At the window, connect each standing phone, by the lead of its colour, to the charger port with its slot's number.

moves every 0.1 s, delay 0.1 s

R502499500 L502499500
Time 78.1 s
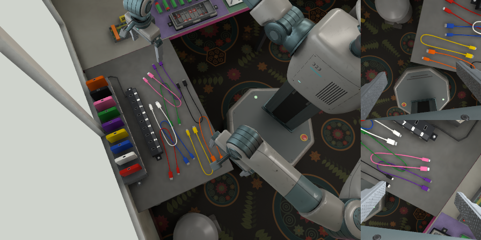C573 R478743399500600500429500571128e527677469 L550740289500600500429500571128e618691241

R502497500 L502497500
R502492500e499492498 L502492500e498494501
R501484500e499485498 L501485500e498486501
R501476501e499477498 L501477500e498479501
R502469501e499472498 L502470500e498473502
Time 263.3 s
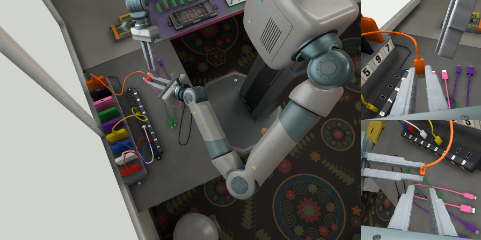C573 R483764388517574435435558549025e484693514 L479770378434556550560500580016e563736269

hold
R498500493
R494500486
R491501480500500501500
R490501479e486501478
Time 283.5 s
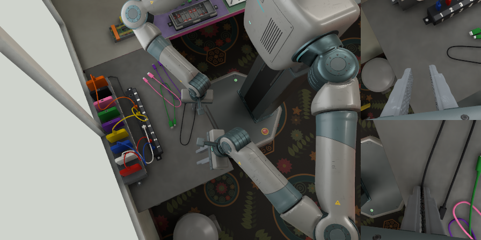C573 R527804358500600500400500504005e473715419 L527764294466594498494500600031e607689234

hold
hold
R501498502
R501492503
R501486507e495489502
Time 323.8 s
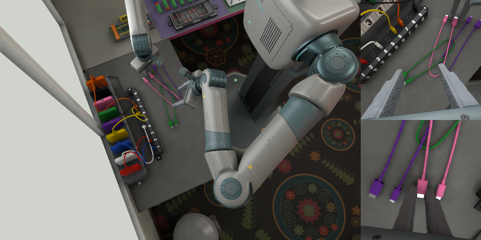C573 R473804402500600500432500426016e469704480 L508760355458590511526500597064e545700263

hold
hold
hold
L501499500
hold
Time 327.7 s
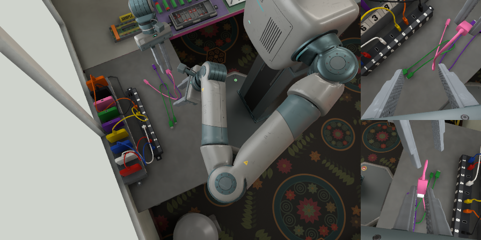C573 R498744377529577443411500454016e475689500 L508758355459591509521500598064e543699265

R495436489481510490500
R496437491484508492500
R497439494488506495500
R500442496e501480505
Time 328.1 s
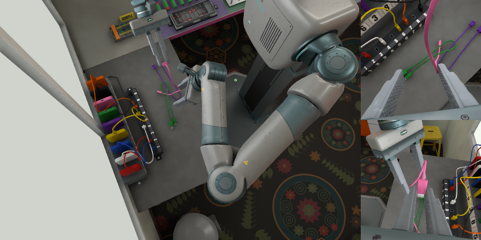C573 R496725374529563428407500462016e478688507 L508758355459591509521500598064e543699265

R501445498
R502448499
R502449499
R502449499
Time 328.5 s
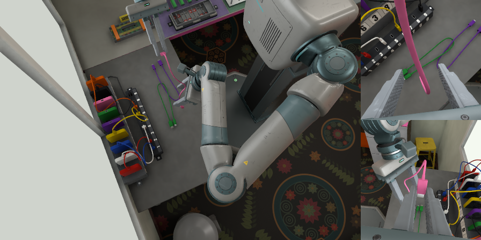C573 R495705374529560425407500464016e478679508 L508758355459591509521500598064e543699265

R502451499
R502456499
R502468500
R502481500e499489497
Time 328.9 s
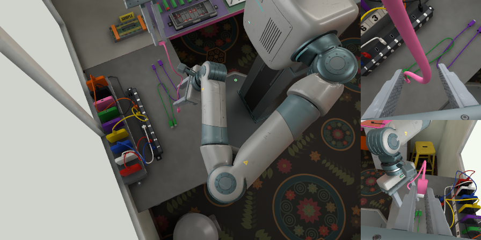C573 R495691374529560425407500464016e477673506 L508758355459591509521500598064e543699265

Re500493499
R502497499
hold
hold
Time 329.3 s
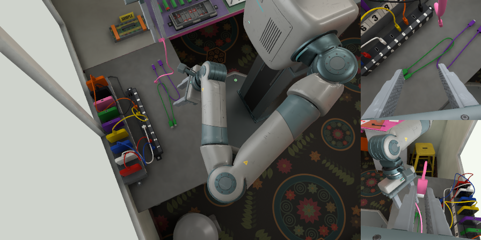C573 R495689374529560425407500464016e477671506 L508758355459591509521500598064e543699265

hold
hold
hold
R502499499
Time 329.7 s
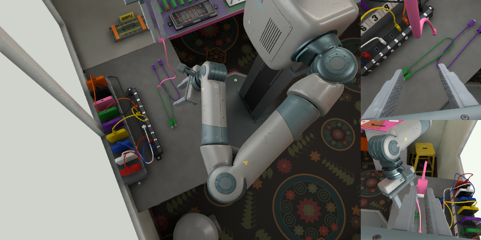C573 R495689374529560425407500464016e477671506 L508758355459591509521500598064e543699265

hold
hold
hold
hold
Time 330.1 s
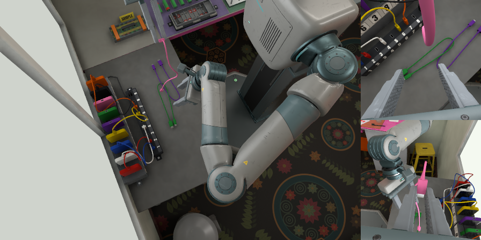C573 R495689374529560425407500464016e477671506 L508758355459591509521500598064e543699265

hold
hold
hold
hold
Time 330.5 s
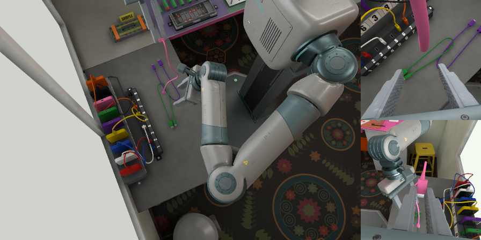C573 R495689374529560425407500464016e477671506 L508758355459591509521500598064e543699265

hold
hold
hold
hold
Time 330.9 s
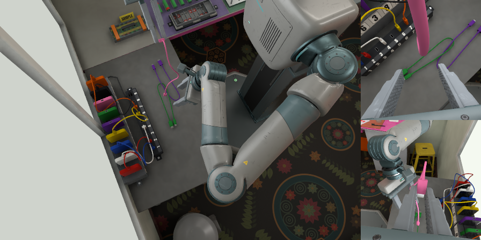C573 R495689374529560425407500464016e477671506 L508758355459591509521500598064e543699265

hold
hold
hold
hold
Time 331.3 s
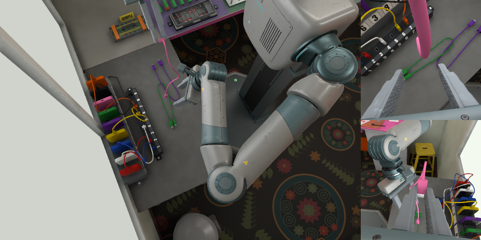C573 R495689374529560425407500464016e477671506 L508758355459591509521500598064e543699265

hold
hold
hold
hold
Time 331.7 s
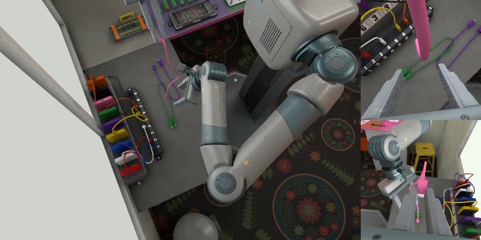C573 R495689374529560425407500464016e477671506 L508758355459591509521500598064e543699265

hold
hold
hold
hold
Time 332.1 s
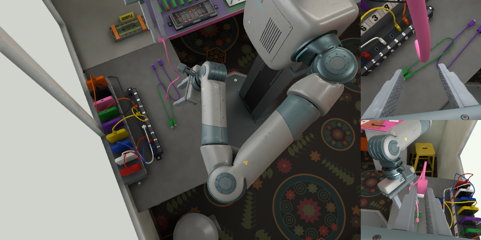C573 R495689374529560425407500464016e477671506 L508758355459591509521500598064e543699265

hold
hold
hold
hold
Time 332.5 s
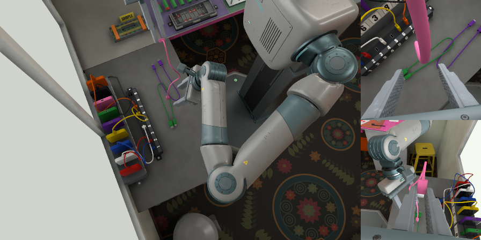C573 R495689374529560425407500464016e477671506 L508758355459591509521500598064e543699265

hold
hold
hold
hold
L497505502501495503491
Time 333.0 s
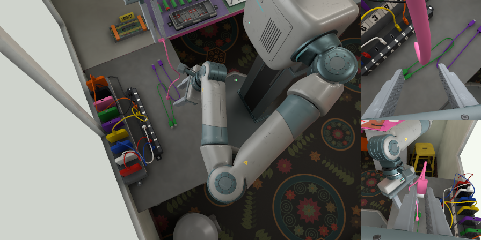C573 R495689374529560425407500464016e477671506 L508758355459591509521500598064e543699265

L493512504501491505480e496516511
L489519506501486508500e493526517
L487521506500485508489
L485520506500486508500
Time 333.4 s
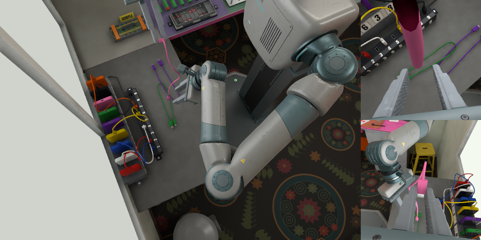C573 R495689374529560425407500464016e477671506 L505762356453588505511500599033e541706270

L483516504500490506493
L482512501500494504500
L484508499
L489505499
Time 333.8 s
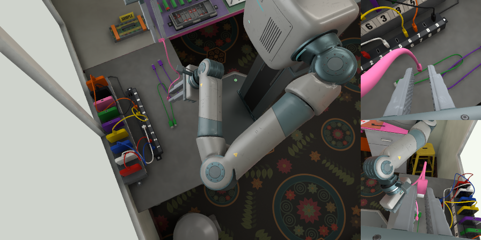C573 R495689374529560425407500464016e477671506 L500768358448585500500500600026e540711274

hold
hold
L501498500500500500474
hold
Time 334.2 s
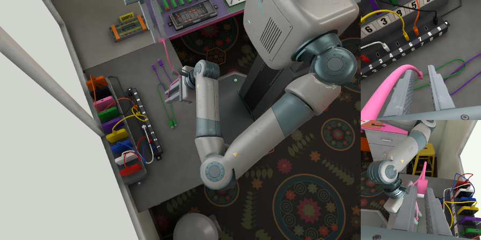C573 R495689374529560425407500464016e477671506 L497769358447585499499500600025e540712274

hold
hold
hold
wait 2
R491505507500505500500 L499498502501498500500
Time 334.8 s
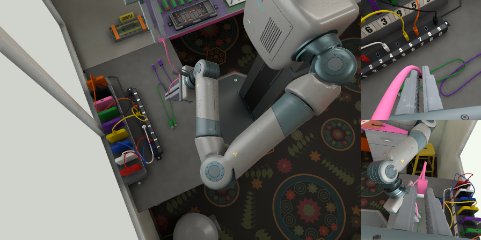C573 R495689374529560425407500464016e477671506 L497769358447585499499500600007e540711274

R478512515500511500500 L496496505501496500500
R464520524500518500500 L492494509500494499500
R455525531501522500500 L489492512500493498500
R450528534501524501500 L488491512500493498500
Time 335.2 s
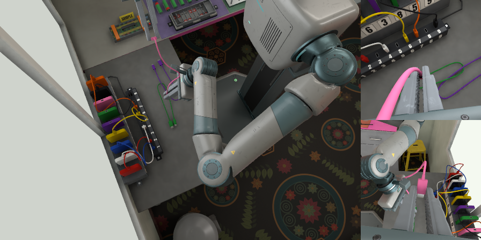C573 R487693379519560422403500476016e481673512 L495768360448585497495500600007e538712277

R447528535501524501500 L487489511500492498500
R444526534501522501500 L482486509500492498500e482490520
R441523533501519500500 L475482507501491498500e482486519
R438519531501513500500 L465476503501491498500e482480517
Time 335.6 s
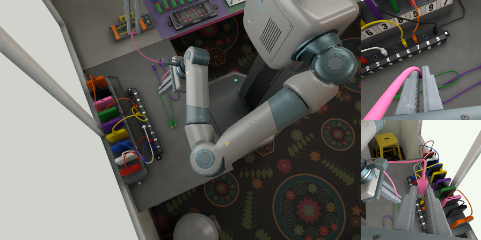C573 R467703392496560420400500505016e493676526 L488763364451587492484500599007e531709285

R436514528501508500500 L457470500501491498500
R434510526 L450465497501491498500
R434508524 L447464495501491498500
R436508522500501501500 L444465492501491498500
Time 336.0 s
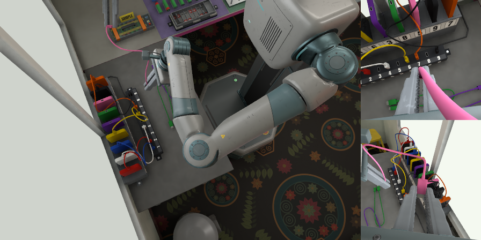C573 R447708401491561421401501511016e495677528 L475755364455588488475500597007e526703289

R440508520 L443468490501491499500
R452507515 L449475489501492499500e487477515
R464505510 L457483488
R477504505 L469490489500497500500
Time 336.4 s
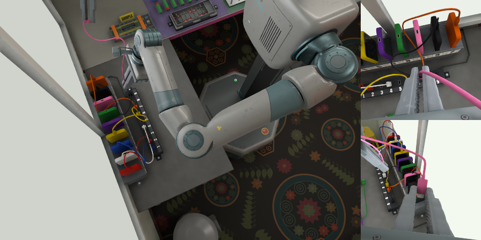C573 R428711408491561421401500511016e492680524 L456745362459590485465500594007e521695295

R485503503e493501492 L476494490500498501500
R487503502e493501492 L473496489500497500500
R484505503e492500491 L466497486
R484508503e492503491 L463499485501498500500
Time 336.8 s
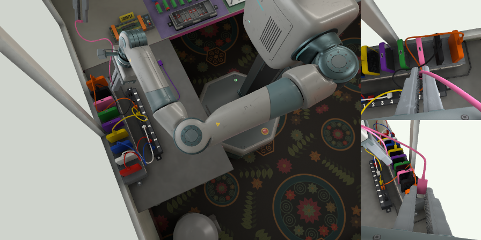C573 R421713410491561421401500512016e489680521 L444743358460590483462500593007e519691299

R486509502 L465502484
R491508501 L470504486500499501500
R495506500 L476504488
R498504500 L485503492
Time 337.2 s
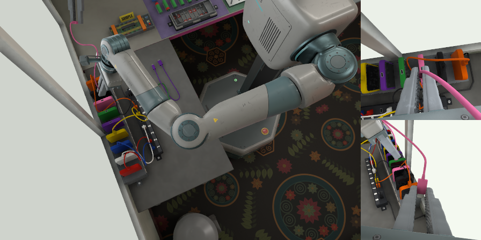C573 R417716410491561421401500512016e488681520 L434745354460590483461500592007e518691301

hold
hold
L501499499
hold
hold
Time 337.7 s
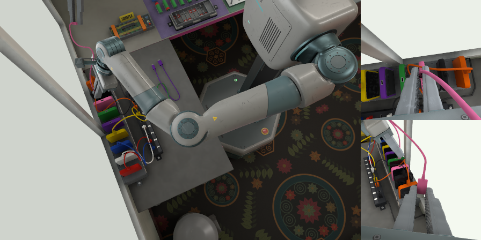C573 R416717411490561421401500512016e487682520 L430746352460590483461500592007e517691303

hold
hold
L502498500
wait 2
L502508500501500499500
L502518500
L502525500501500498500
L501525499
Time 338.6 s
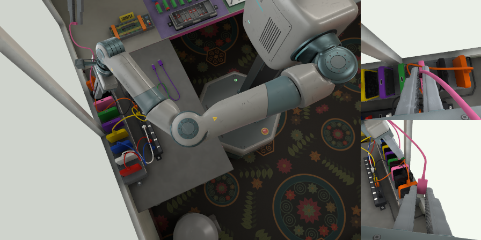C573 R416717411490561421401500512016e487682519 L431748352460590483461500592007e517693303

L502519499e500508505
L502513499
L502510500
L502510500
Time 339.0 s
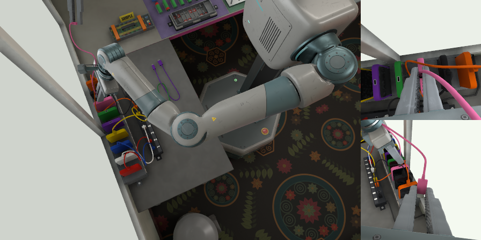C573 R416717411490561421401500512016e487681520 L431755352462591484461500592007e518696303

L502511500
L502514499
hold
hold
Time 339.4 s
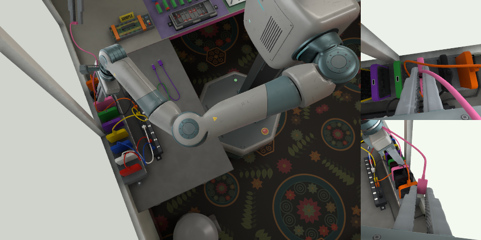C573 R417716411490561421401500512016e487681519 L431756352460590483461500592007e518697304

hold
hold
hold
L502507499
L502500499
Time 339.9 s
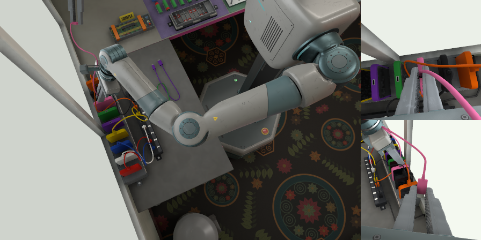C573 R416717411490561421401500512016e487681519 L431756352460590483461500592007e518697304

L501493500
L502485500
R503497500 L502478500
L503474500
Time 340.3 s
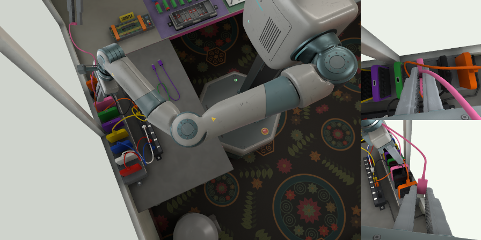C573 R416717410491561421401500512016e487681519 L430753352462591484461500592007e518695303

L503476500
L502478499
L501486499
hold
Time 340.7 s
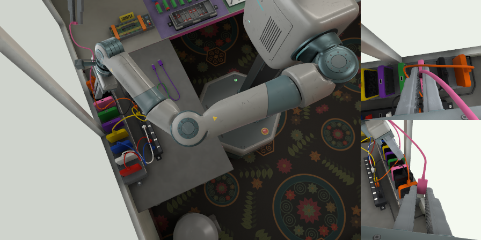C573 R416717411490561421401500512016e487681520 L431746352461591484461500592007e517692303

hold
hold
L502508500e499503503
L502517499500500501500e500508502
L501524499
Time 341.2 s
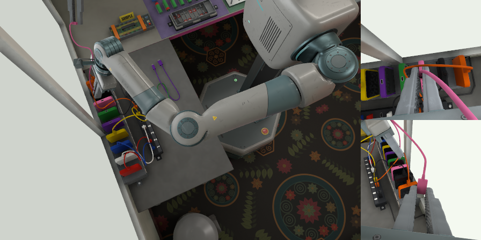C573 R416717411490561421401500512016e487681520 L431747352462591484461500592007e517692303

L501524499500500501500
L502519499
L502514500
L502510500
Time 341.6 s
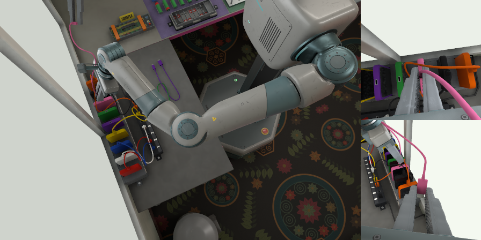C573 R416717411490561421401500512016e487681520 L431755352461591483461500592007e518696303

L502510500
L502511500
L502513499500500500500
L502514499
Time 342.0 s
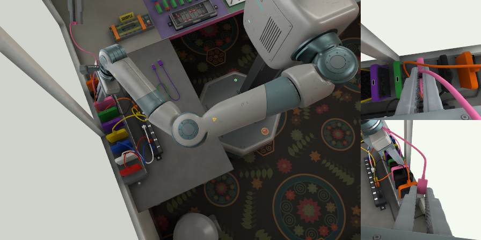C573 R416716411490561421401500512016e487681519 L430756352460590483461500592007e518697303

hold
hold
hold
hold
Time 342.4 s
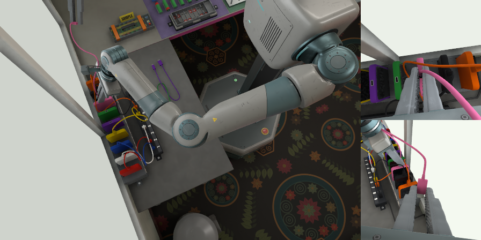C573 R416717411490561421401500512016e487681519 L430757352459590483461500592007e518698303

L503503499
L502499499
L502496499
L502494500
L502493500
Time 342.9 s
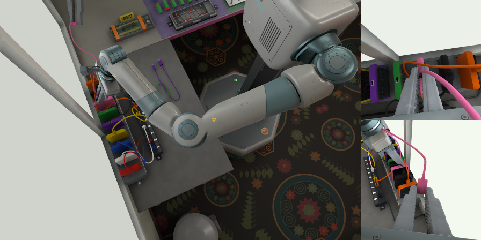C573 R416717411490561421401500512016e487681519 L430757352461590483461500592007e518698303

hold
hold
hold
hold
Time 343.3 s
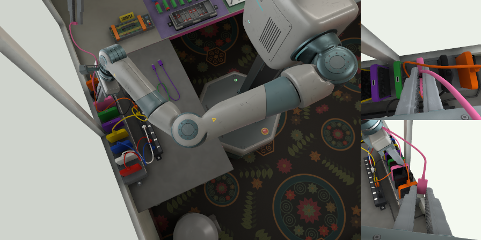C573 R416717411490561421401500512016e487681520 L430756352460590483461500592007e518697303

L502502499
L502504500
L502504500
L502502500500500500512
hold
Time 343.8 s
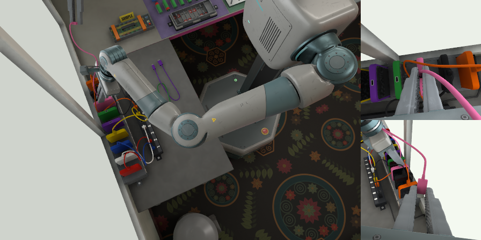C573 R416717411490561421401500512016e487681520 L430757352460590483461500592019e518698303

R503500499 L503498500
R512506495 L507490502
R524514491 L514481505500500500503e499488496
R538523486 L528476511
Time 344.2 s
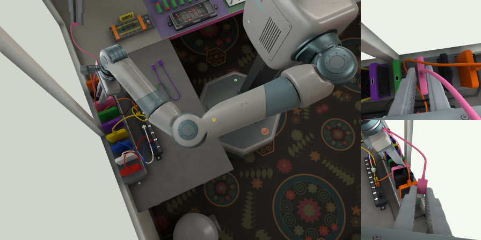C573 R419719409490561422401500512016e488682521 L432755353461590483461500592022e518697303

R548529482499500500500 L543478517500500500503
R555533479 L556483521501501500500
R557535478 L562488521503502501500
R557536478 L563495514507506501500
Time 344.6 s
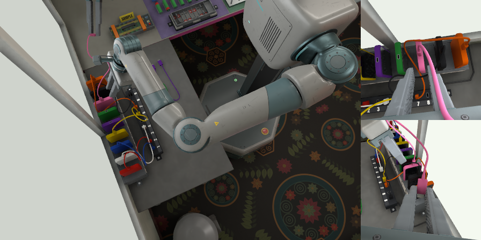C573 R433728404490561421401500513016e492683524 L445749358460590484461499592025e519695299

R557536478 L561501505511510502500e528518457
R556535475499499500500 L556506495515513502500e539522446
R554535471 L551507489517515503500e549525440
R551534465 L548509487518515502500e556526439
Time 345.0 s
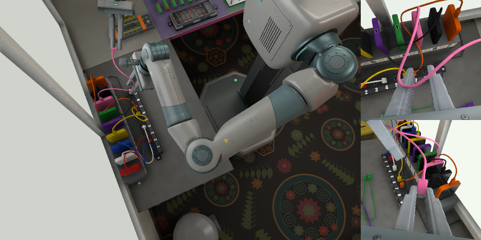C573 R451740396490560421401500512016e494686526 L464750360456590500472487595025e527700286

R548534461499500500500 L546508486519516502500
R546533458 L546508486519516502500
R544533457 L546508485519515502500
R543532455 L547508485519515502500
